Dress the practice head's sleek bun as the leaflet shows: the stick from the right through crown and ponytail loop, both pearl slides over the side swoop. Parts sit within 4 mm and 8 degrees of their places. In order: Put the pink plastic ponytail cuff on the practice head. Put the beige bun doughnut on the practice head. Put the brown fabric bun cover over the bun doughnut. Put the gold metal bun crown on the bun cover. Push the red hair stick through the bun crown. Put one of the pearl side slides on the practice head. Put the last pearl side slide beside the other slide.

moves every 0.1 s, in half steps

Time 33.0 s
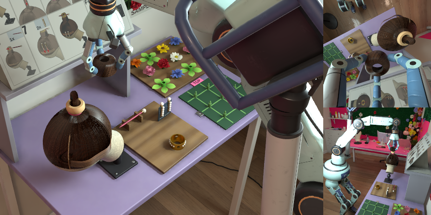C542 R471687501500600500401500517054t500465646i531518647m470517647e544633455

R436486429
R443498437
R451504448
R462504460
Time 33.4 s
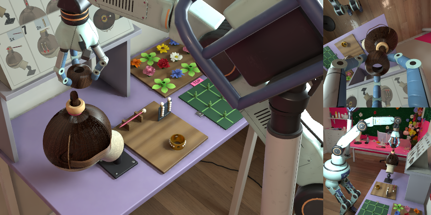C542 R459685487500600500401500517054t500465646i531518647m470517647e535638451

R477502478
hold
hold
hold
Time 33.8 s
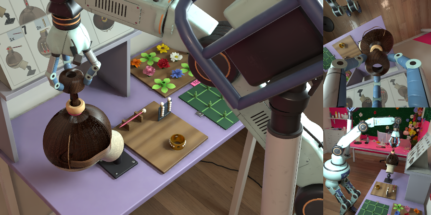C542 R456685484500600500401500517054t500465646i531518647m470517647e533640450

R502512500
R504526497
R504536497
R502540500
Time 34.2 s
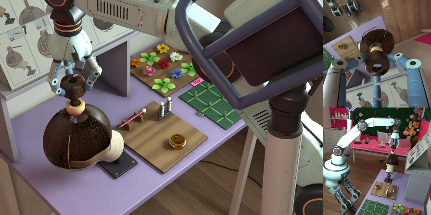C542 R456690484500600500401500517054t500465646i531518647m470517647e535638450

R500540500
R500536500
R500530500
R500528500i492497498m506495498
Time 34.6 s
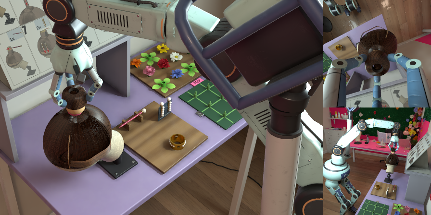C542 R456698484500600500401500517054t500465646i531518647m470517647e536637450

R500526500
R500524500
R500522500
R500518500
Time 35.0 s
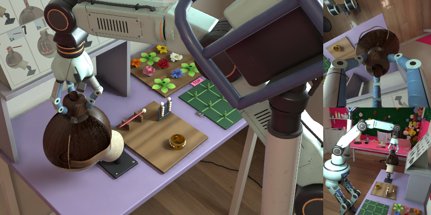C542 R456704484500600500401500516054t500465646i531518646m469517647e536638450

R500512500
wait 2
Rt500503499i497498499m504498499
Rt500499500i500499500m501500500
Rt500498500i502501500m498501500
Rt500496500i503502500m496502500
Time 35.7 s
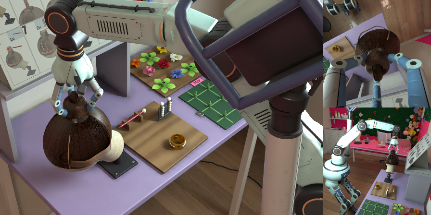C542 R456705484500600500401500516057t500464646i532519646m468518647e536638450

Rt500493500i506504500m494504500
Ri505503500
Ri503501500
Rm499501500
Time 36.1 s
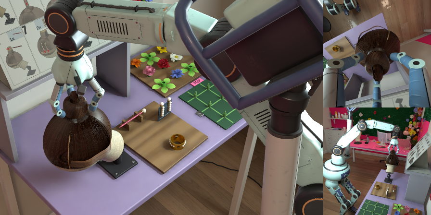C542 R456706484500600500401500516069t500457646i537522646m463521647e536638450

R500488500
R500468500
R500446500
R500430500
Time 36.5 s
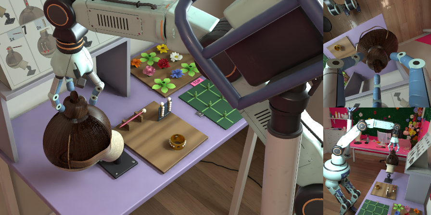C542 R456699484500600500401500517070t500457646i537521646m463521647e536637450

R516434511500496500500
R544452530500490500500
R570476546500484500500
R582498556500480500500
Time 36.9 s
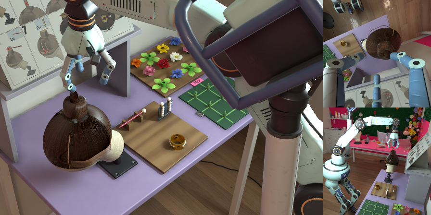C542 R465688490499600500400499509070t500457646i537521646m463521647e542633451

R587512561500476498500
R587518561500474498500
R586522559502472500500
R588528557502470500500
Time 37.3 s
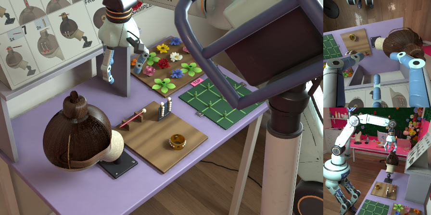C542 R485692503500600499401500489070t500457646i537521646m463521647e555626452

R583540551500468500500
R577554551500468500500
R570564546502468500500
R562574539502468498500
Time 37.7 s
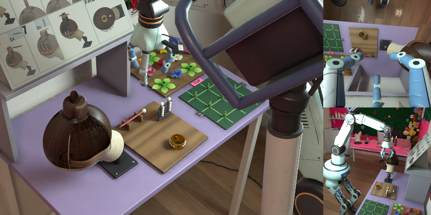C542 R502703514499600499406499465070t500457646i537521646m463521647e562623454

R557582532502468498500
R550590527502468500500
R543594522502468500500
R538598519502468500500
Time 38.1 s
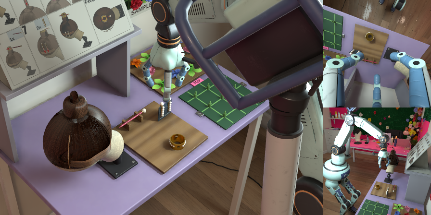C542 R513723520500600499418500443070t500457646i537521646m463521647e563625459

R534600516500470500500
R531600512500474500500
R530598511502476500500
R527590511502478500500
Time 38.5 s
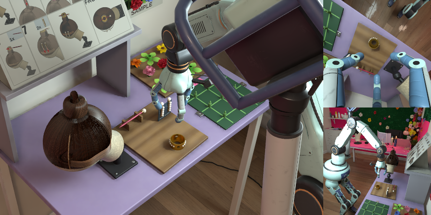C542 R520745523500600499432500427070t500457646i537521646m463521647e560631467

R524580510502482500500
R520566508502488500500
R513544506500492500500
hold
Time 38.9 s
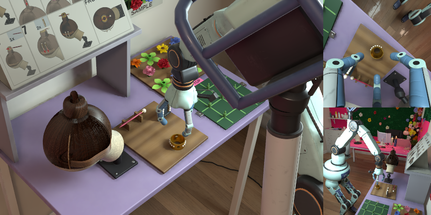C542 R525760525500600499440500420070t500457646i537521646m463521647e558637473

R500502500
hold
hold
R500532500502496500500
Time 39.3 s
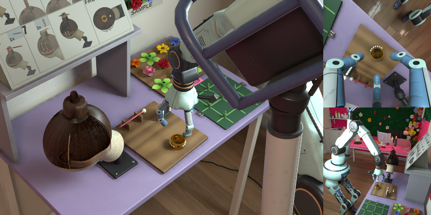C542 R525760525500600499440500420070t500457646i537521646m463521647e558637473

R500564498502492502500
R500570498500492502500
R500560500
R500548500
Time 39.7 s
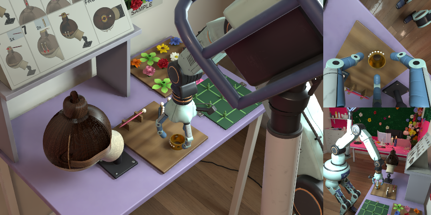C542 R525774525500600500444500417070t500457646i537521646m463521647e554644479

R500536500
R500520498
hold
hold
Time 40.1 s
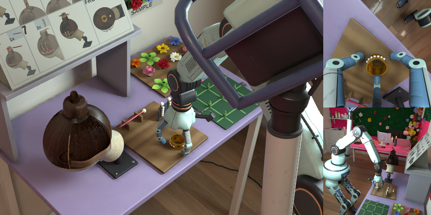C542 R525779525500600500444500417070t500457646i537521646m463521647e553647481

hold
Rt500505500i496498500m505498500
hold
Rt500505500i496498500m504498500
Rt500505500i496498500m504497500
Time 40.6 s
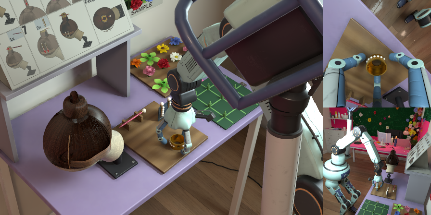C542 R525779525500600500444500417061t500462646i534520646m467520647e553647481

Rt500505500i496497500m504497500
Rt500505500i496497500m504497500
Rt500505500i496498500m505497500
Rt500505500i496498500m505498500
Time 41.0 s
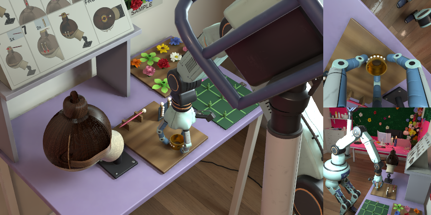C542 R525779525500600500444500417050t500468646i529517646m471516647e553647481

Rt500505500i496498500m505498500
Rt500499500i496498500m501500500
Rt500501500i499499500m502498500
Rt500505498i495497498m506496497
Rt500508498i492495497m510494497
Rm509495497
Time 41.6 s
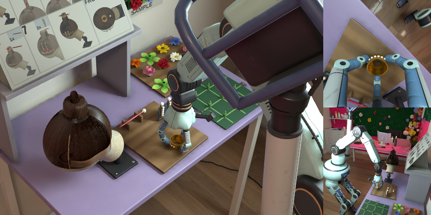C542 R525779525500600500444500417043t500471646i526515646m474515647e553647481

Ri492496497
hold
hold
R500480500
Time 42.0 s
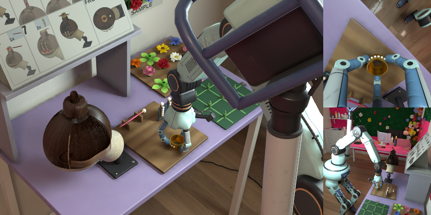C542 R525779525500600500444500417043t500471647i526515646m475515647e553647481

R500458500
R500438500
R500426500
R498412498500504498500
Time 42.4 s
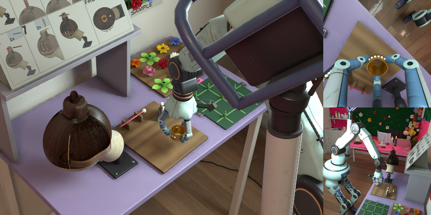C542 R525766525499600500444500417043t500471647i526515646m474515647e556640475

R493400497500510498500
R486396492500514500500
R477396488498518500500
R466402482498520500500
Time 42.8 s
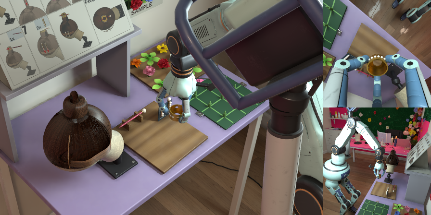C542 R522744523500600501436500424043t500471647i526515646m474515647e561630465

R455406476500522500500
R447410469500524498500
R441416466498526498500
R438420465498526500500
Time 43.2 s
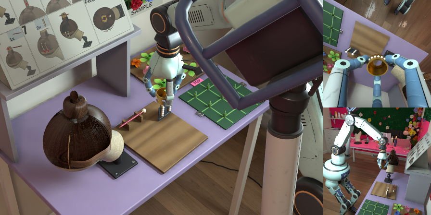C542 R511723517501600501423501437043t500471647i526515646m474515647e562625457

R436422463498528500500
R436420463498528500500
R436420463498528500500
R434422464500528500500i492497498
